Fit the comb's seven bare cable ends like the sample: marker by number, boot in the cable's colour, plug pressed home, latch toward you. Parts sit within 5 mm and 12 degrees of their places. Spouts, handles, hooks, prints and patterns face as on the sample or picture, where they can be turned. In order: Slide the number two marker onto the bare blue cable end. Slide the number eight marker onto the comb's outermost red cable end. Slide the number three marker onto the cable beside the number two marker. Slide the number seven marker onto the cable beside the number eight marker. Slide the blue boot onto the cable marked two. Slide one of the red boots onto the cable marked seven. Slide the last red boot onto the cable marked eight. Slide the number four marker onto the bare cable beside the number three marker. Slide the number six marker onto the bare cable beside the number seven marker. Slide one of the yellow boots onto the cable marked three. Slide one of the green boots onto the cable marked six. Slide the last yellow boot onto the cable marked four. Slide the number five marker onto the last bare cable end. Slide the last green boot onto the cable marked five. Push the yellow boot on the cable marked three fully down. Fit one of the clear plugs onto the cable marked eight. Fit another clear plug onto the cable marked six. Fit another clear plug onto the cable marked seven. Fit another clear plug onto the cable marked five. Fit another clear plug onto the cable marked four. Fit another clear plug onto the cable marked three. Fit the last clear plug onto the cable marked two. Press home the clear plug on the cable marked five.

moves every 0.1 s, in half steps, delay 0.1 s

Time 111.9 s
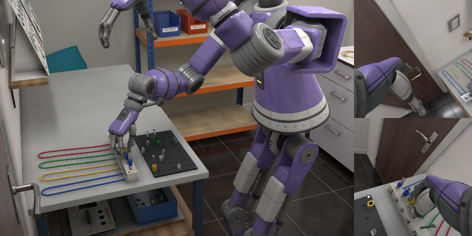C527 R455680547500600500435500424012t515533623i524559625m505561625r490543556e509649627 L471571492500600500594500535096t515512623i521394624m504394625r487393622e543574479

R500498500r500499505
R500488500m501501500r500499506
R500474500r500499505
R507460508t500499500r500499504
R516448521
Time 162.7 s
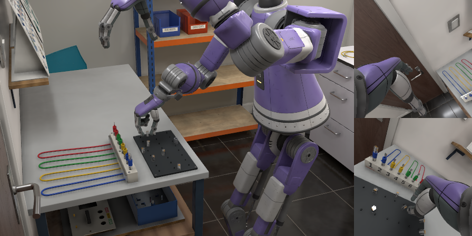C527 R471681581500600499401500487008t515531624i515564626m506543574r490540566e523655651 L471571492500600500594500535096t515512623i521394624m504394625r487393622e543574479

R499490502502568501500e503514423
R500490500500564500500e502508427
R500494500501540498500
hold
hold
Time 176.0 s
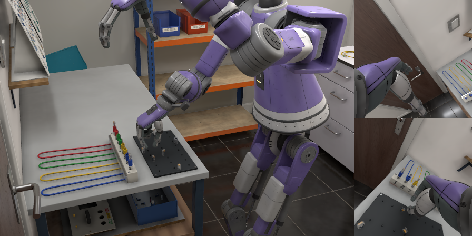C527 R475680555500600500404500473007t515531624i516562625m506543575r490541566e517655631 L471571492500600500594500535096t515512623i521394624m504394625r487393622e543574479

R507548498
R506542499
R503526500t500502500i500498500
R502514501t500504500i500496500
Ri500496500
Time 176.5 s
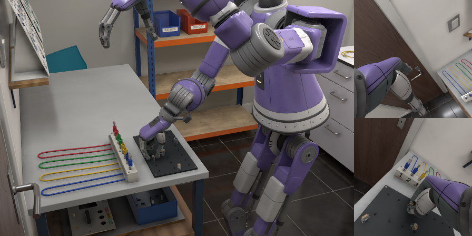C527 R477690555500600500404500473005t515532624i516562625m506543575r490541566e521657633 L471571492500600500594500535096t515512623i521394624m504394625r487393622e543574479

Rt500504500i500495500
Rt500504500i501495500
Ri501495500
Rt500502499i500497499m500500499
Rt501506498i501493497m501500497r500500498
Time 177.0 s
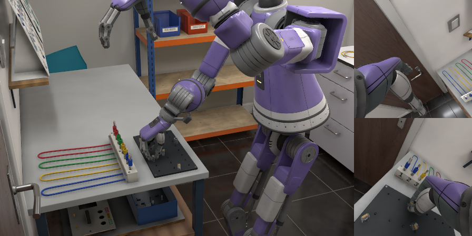C527 R477690555500600500404500473000t515536625i516557626m506544575r490541566e521657633 L471571492500600500594500535096t515512623i521394624m504394625r487393622e543574479

Rt501508497i501492496r500500497
R501496498500496500500t501509497i502492497m500500497
R498490499500490500500i501492498m500500497r500500497
R498492499500468500500t500507498i501493498m500500497r500500497
R497496500500446500500t500504499i500495499m500500497
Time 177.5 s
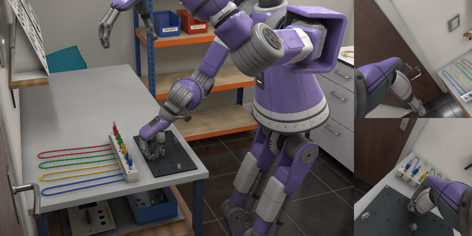C527 R477689555500600500405500470000t515537624i516556625m506544571r490541563e520657634 L471571492500600500594500535096t515512623i521394624m504394625r487393622e543574479

R497500500500436500500t501503500i501496499m500500497r500501498
R497498500498432499500
R497500500498432499500t501505499i501495498e454460545
R496500499498434499500t501506498i501494498
R496500499498434499500t501507498i501493498m500500499r500500499
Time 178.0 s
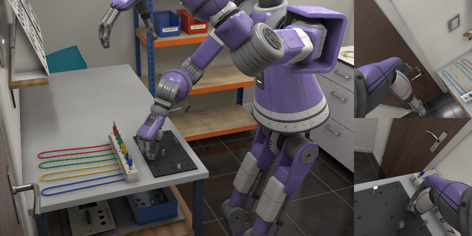C527 R476689554500600501437500422000t515536625i516556626m506544567r490542560e511649645 L471571492500600500594500535096t515512623i521394624m504394625r487393622e543574479

R496498499500432500500t501508497m500501498r500501498
R497498500500434500500t501509497i501492497
R497500500498434499500m500501498r500501498
R496500499498432499500t501508498m500500498
R496500499500432500500m500500498r500500498
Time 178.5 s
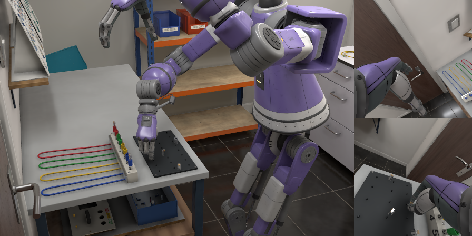C527 R475689554499600500500500400000t515537624i516556625m506545565r490543557e500639648 L471571492500600500594500535096t515512623i521394624m504394625r487393622e543574479

R497500497500434500500
R498502499501438498500
R500506500500458500500
R500508500500482500500t501506498i501494498
R502506501t500502499i500498499
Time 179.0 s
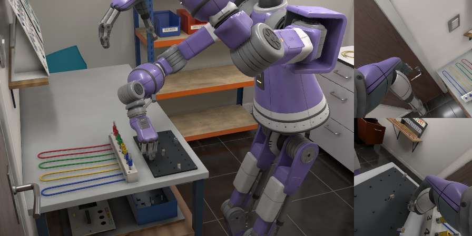C527 R475690554500600500548500412000t515537624i516556625m507545563r490543556e493634639 L471571492500600500594500535096t515512623i521394624m504394625r487393622e543574479

R500502500500498500500t500499500i500501500
Rt500499500i500501500
Rt500498500i500502500
Rt500498500i499502500
Rt500495500i499505500m500500502r500499502
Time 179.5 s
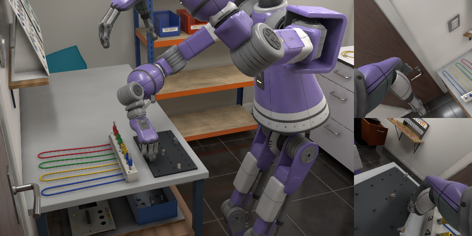C527 R475690554500600500549500413002t515535624i516558625m507545563r490543556e493634638 L471571492500600500594500535096t515512623i521394624m504394625r487393622e543574479

Rt500496500m500501504r500499505
Rm500498507r500499505
Ri500502500m500499504r500499506
R500498500m500497505r500499505
R500484500m500499504r500499505
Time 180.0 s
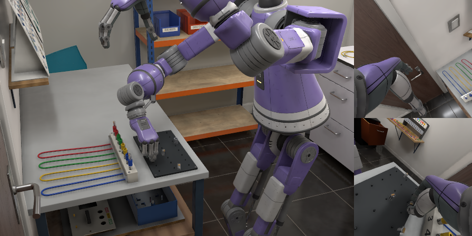C527 R475690554500600500549500413008t515531624i515563625m507544569r490541562e493634638 L471571492500600500594500535096t515512623i521394624m504394625r487393622e543574479

R499468502500506500500
R497472500500528500500
R497482500500554500500m500501501
R497488500500566500500
R497488500500568500500m499501501
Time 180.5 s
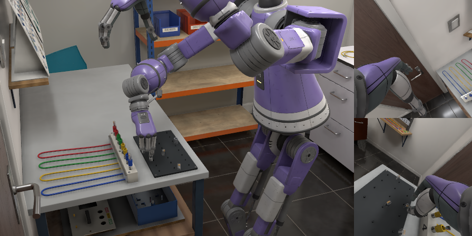C527 R474685554500600500524500403008t515531624i515563625m507543573r490540566e494634643 L471571492500600501594500535096t515512623i521394624m504394625r487393622e543574479

R497488500498570499500
R497488500498572499500
R497488500500570500500
R496490499500570500500
R496488499500572500500
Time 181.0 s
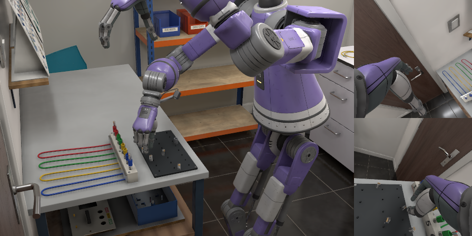C527 R473681554500600500459500409008t515531624i516563625m506543574r490540566e500639649 L471571492500600500594500535096t515512623i521394624m504394625r487393622e543574479

R494488501500570500500
R496488499500570500500
R497492500502564501500
R499496502502540501500
R500498500
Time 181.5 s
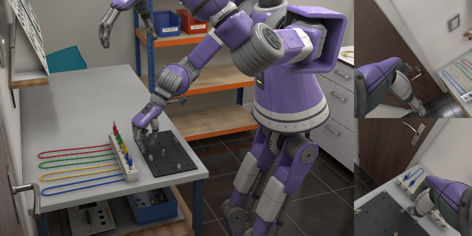C527 R472678554500600499414500449008t515531624i516563625m506543574r490540566e507647640 L471571492500600500594500535096t515512623i521394624m504394625r487393622e543574479

R500500500
hold
hold
hold
R504516501500494500500
R510534503500488500500
